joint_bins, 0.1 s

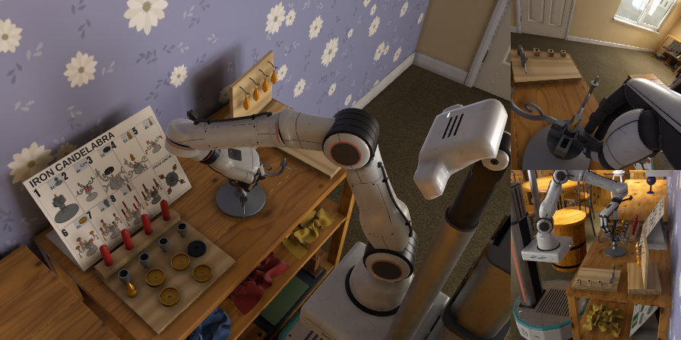R joints -20 19 95 -68 123 120, 525 31 141, 13 -18 -98, -71 -70 4, 11, tips 21 50 177, 33 82 177, 8 82 179, -14 61 80, -31 60 72. Torso joints 381. Base. Camera -103 727 1154, 44 -53 -72, -76 -65 1

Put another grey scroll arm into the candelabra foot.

128 128 128 128 128 128 40 128 128 128 129 127 128 128 128 128 128 127 129 127 129 129 128 128 128 128
